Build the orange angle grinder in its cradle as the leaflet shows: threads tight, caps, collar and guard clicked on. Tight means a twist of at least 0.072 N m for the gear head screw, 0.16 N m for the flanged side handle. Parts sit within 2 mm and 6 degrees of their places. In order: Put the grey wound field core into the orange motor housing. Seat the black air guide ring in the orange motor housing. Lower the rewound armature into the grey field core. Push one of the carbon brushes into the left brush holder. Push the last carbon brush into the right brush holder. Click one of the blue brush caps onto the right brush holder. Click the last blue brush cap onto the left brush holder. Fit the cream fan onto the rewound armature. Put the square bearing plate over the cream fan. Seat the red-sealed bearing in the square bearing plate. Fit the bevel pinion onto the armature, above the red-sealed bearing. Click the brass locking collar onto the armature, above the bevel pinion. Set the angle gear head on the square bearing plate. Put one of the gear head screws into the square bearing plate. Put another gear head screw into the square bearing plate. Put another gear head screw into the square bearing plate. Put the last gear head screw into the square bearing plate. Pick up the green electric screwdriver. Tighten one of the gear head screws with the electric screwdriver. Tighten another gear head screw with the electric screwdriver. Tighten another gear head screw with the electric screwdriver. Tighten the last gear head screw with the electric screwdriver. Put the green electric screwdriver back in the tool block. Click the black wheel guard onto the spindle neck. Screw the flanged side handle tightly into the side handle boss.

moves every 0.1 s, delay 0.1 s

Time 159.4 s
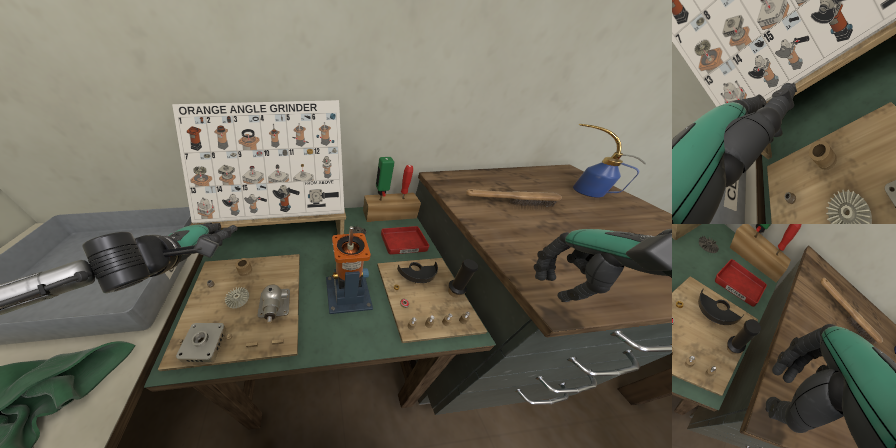C540 R587577305499600501498499600024t515527625i524566625m506566626r490540566l478539559e616566210 L426600337509596526515525404000t564404579i523420605m504415611r487422606l468431591e369544238 E500531

L494541522510499497500
L494535521508499498500
L496529520506500499500e508517512
L497523520504500499500
L497518520503499499500
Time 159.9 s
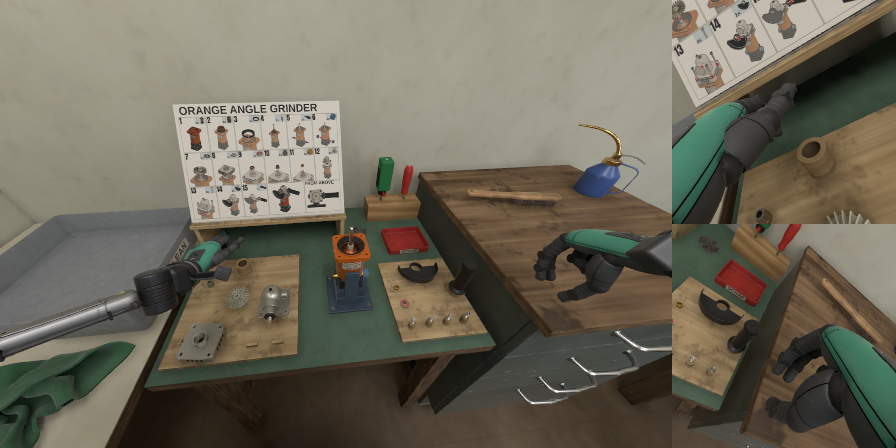C540 R587577305499600501498499600024t515527625i524566625m506566626r490540566l478539559e616566210 L423619348512592538516536408000t564404579i523420605m504415611r487422606l468431591e372554243 E500531

L497517519502499499500
L497515520502499499500
L497513519502500500500
L498510515502500500500
L499505508
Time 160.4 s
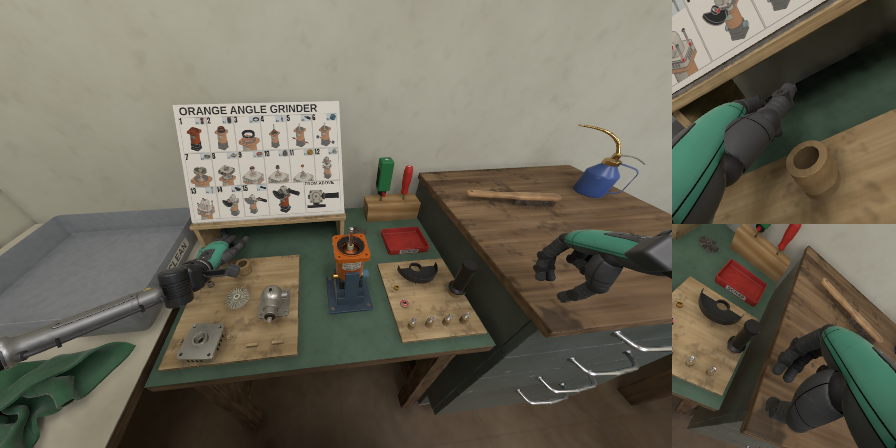C540 R587577305499600501498499600024t515527625i524566625m506566626r490540566l478539559e616566210 L421628359513590542517539410000t564404579i523420605m504415611r487422606l468431591e378563250 E500531

hold
L500500500
hold
L500500501
L499502507
L499505513
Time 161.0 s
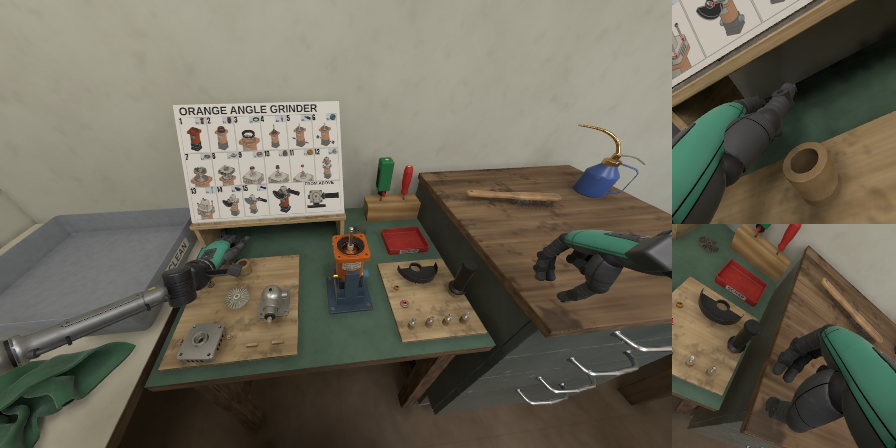C540 R587577305499600501498499600024t515527625i524566625m506566626r490540566l478539559e616566210 L421629361513590542518540410000t564404579i523420605m504415611r487422606l468431591e379564251 E500531

L499506515
L499506516
L498506516501499500500
L498505516501499501500
L498505516501500502500
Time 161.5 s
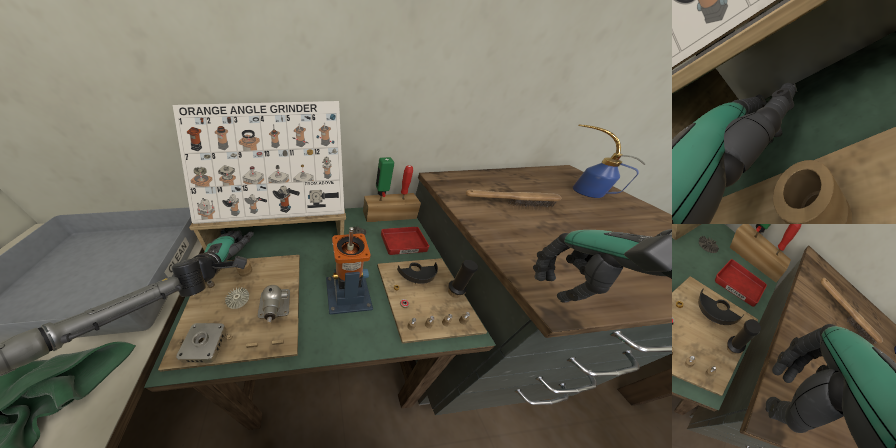C540 R587577305499600501498499600024t515527625i524566625m506566626r490540566l478539559e616566210 L420632369513590543518540410000t564404579i523420605m504415611r487422606l468431591e383568256 E500531

L499504516502500502500
L499504516503499502500e510505511
L498503516503499502500e510505511
L498502517503500502500
L499501517503500503500
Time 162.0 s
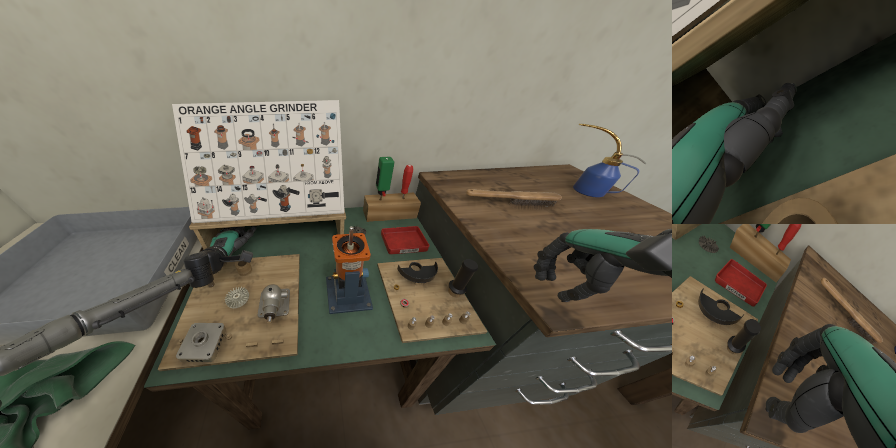C540 R587577305499600501498499600024t515527625i524566625m506566626r490540566l478539559e616566210 L419634378509588546517544412000t564404579i523420605m504415611r487422606l468431591e389570261 E500531

L498501516504499503500
L498501516504499504500
L498502516504499504500
L498501517504499503500
L498501516503498503500
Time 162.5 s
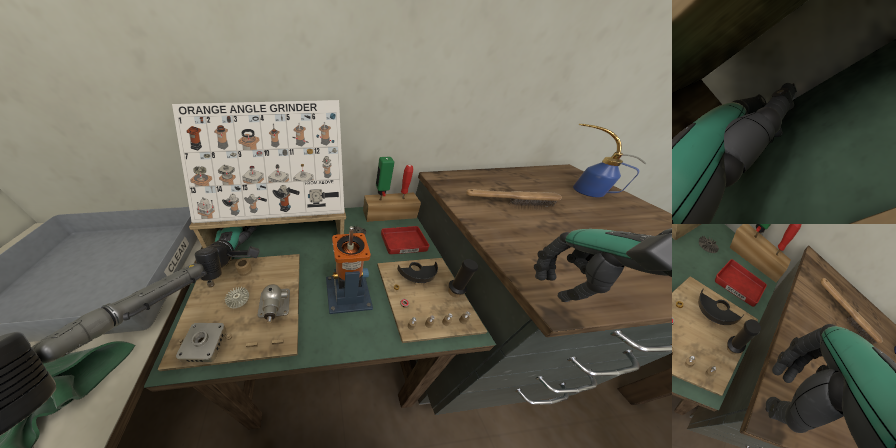C540 R587577305499600501498499600024t515527625i524566625m506566626r490540566l478539559e616566210 L418635387503586552515551415000t564404579i523420605m504415611r487422606l468431591e396575266 E500531

L498501517502498502500
L499500517501498501500
L499500517501497501500
L499500516501497501500
L499499514501498501500
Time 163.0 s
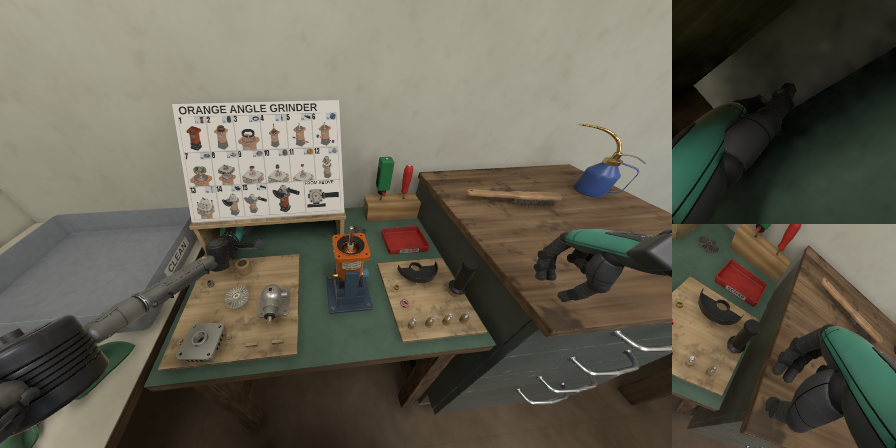C540 R587577305499600501498499600024t515527625i524566625m506566626r490540566l478539559e616566210 L417636397499584554517553417000t564404579i523420605m504416611r487422606l468431591e406577273 E500531

L499499508
hold
hold
hold
L499500500
L498500500
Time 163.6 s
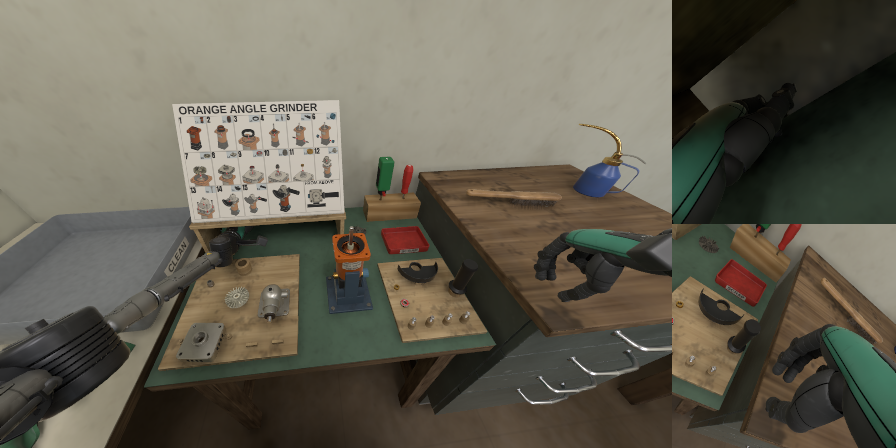C540 R587577305499600501498499600024t515527625i524566625m506566626r490540566l478539559e616566210 L416636399498584554518554418000t564404579i523420605m504416611r487422606l468431591e411577276 E500531

L496500500
L495500499
L494500499
L495500499
L495500500500500501500
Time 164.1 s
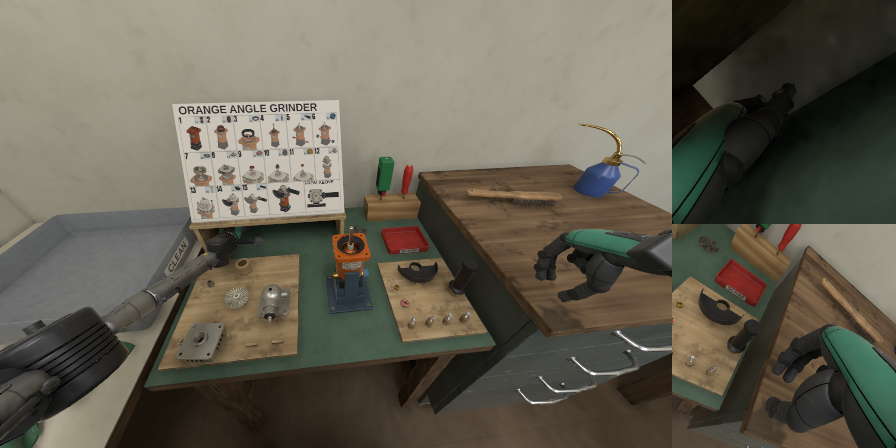C540 R587577305499600501498499600024t515527625i524566625m506566626r490540566l478539559e616566210 L414636399498584554518554418000t564404579i523420605m504416611r487422606l468431591e411577276 E500531

L495500500
L495500499
L495500499
L495500499
hold
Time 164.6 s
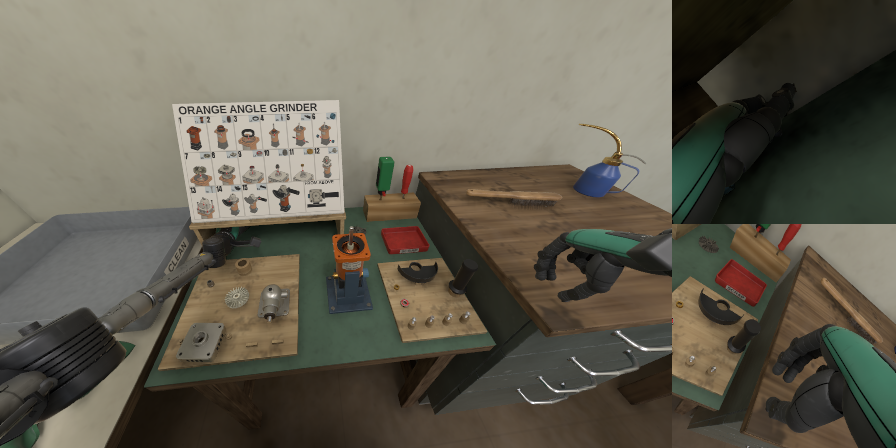C540 R587577305499600501498499600024t515527625i524566625m506566626r490540566l478539559e616566210 L411636399497584554517554418000t564404579i523420605m504415611r487422606l468431591e410576275 E500531

hold
hold
Lm501501500
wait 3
L501500499
L501500497
L501500495
L500500494m499501500
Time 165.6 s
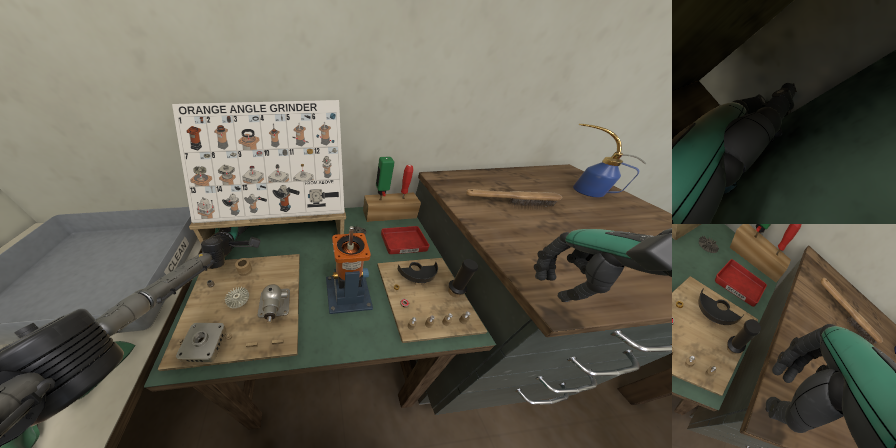C540 R587577305499600501498499600024t515527625i524566625m506566626r490540566l478539559e616566210 L411636398497584554517554418000t564404579i523420605m505416611r487422606l468431591e409577275 E500531

L501500494
L501500494
L501500494e492497496
L501500494
L500500494m500502499
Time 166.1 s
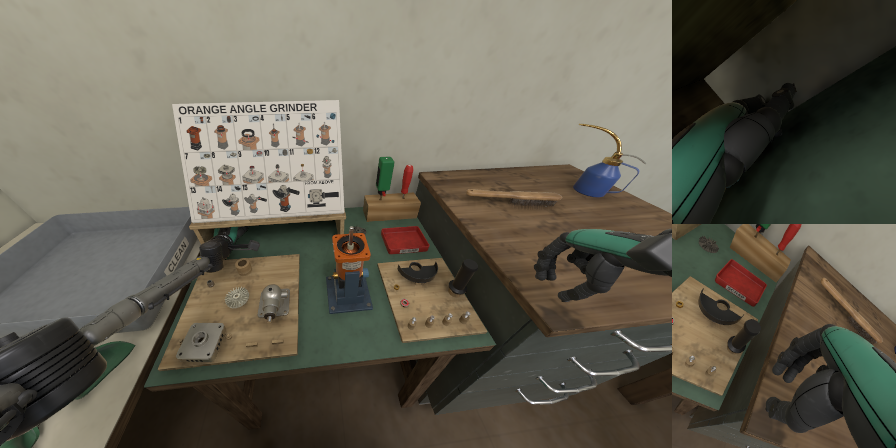C540 R587577305499600501498499600024t515527625i524566625m506566626r490540566l478539559e616566210 L412636395497584554517554418000t564404579i523420605m504416611r487422606l468431591e404576272 E500531

L501500494
L500500494
L500500494
L501500495
L501500495m501500501
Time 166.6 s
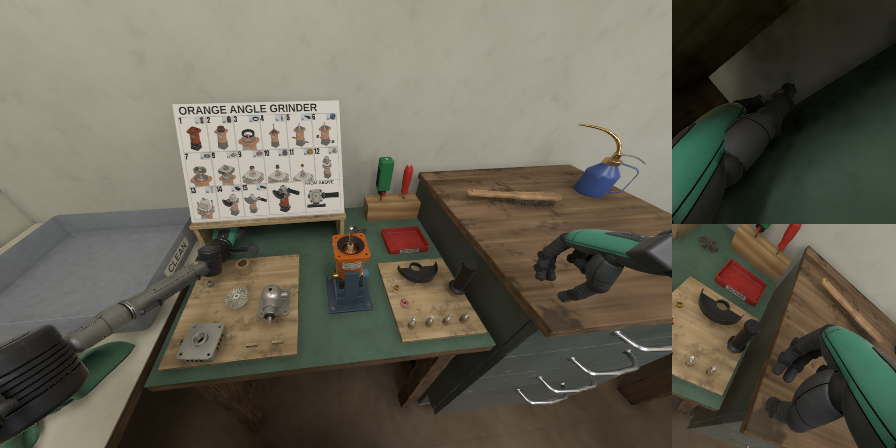C540 R587577305499600501498499600024t515527625i524566625m506566626r490540566l478539559e616566210 L412636392497584554517554418000t564404579i523420605m504417610r487422606l469431591e402577269 E500531

L500500494
L500500494
L501500494
L501500494
L500500494
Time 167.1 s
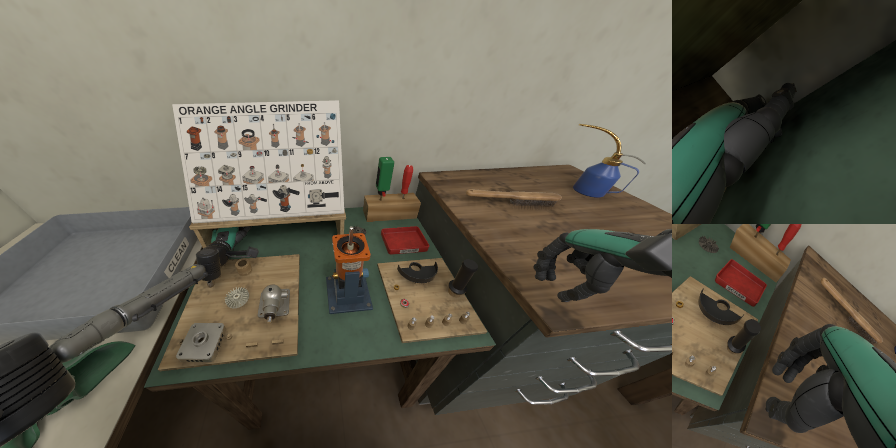C540 R587577305499600501498499600024t515527625i524566625m506566626r490540566l478539559e616566210 L412636389497584554517554418000t564404579i523420605m505415611r487422606l469431591e399577267 E500531

L501500494
L501500494m499501499
L501500494500500499500
L500500495
L500500495m500501500
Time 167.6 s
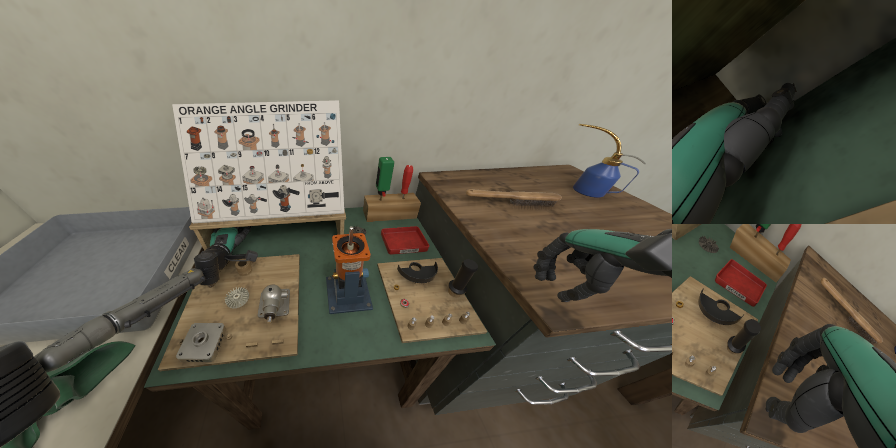C540 R587577305499600501498499600024t515527625i524566625m506566626r490540566l478539559e616566210 L413636386497584554517554418000t564404579i523420605m505416611r487422606l469431591e397577264 E500531

L500500494m500500501
L501500494
L501500494499500500500
L501500494
L501500494499500499500m500501499
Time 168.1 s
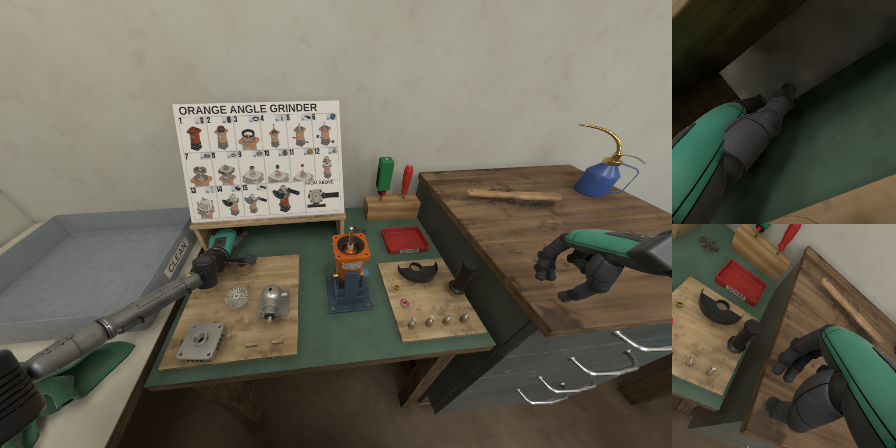C540 R587577305499600501498499600024t515527625i524566625m506566626r490540566l478539559e616566210 L413636383497584554517554417000t564404579i523420605m505415612r487422606l469431591e395577262 E500531

L500500494
L501500494499500499500
L501499495499500499500
L501499496499500499500
L500500498
